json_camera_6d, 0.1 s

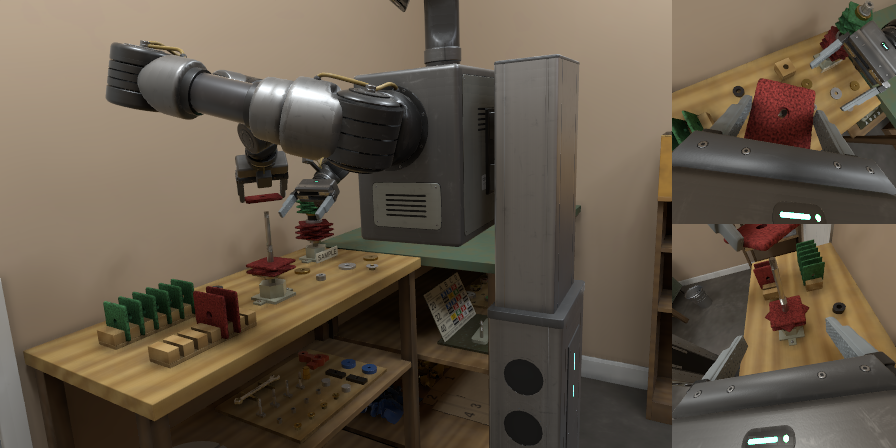R -93 -29 1380, -44 66 -62, -84 -5 54, 110. L -175 -71 1242, -10 58 81, 97 -13 21, 86. Base. Camera 418, -6 -98 -19
{"right": {"position": [-0.093, -0.029, 1.380], "rotation": [-0.321, -0.753, -0.575, -0.840, -0.054, 0.540], "gripper": 0.110}, "left": {"position": [-0.175, -0.071, 1.242], "rotation": [-0.225, -0.807, 0.545, 0.969, -0.129, 0.209], "gripper": 0.086}, "base": [0.000, 0.000, 0.000]}

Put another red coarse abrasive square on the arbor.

{"right": {"position": [-0.094, -0.029, 1.379], "rotation": [-0.322, -0.752, -0.575, -0.840, -0.054, 0.540], "gripper": 0.110}, "left": {"position": [-0.172, -0.057, 1.252], "rotation": [-0.194, -0.814, 0.548, 0.975, -0.099, 0.197], "gripper": 0.085}, "base": [0.000, 0.000, 0.000]}
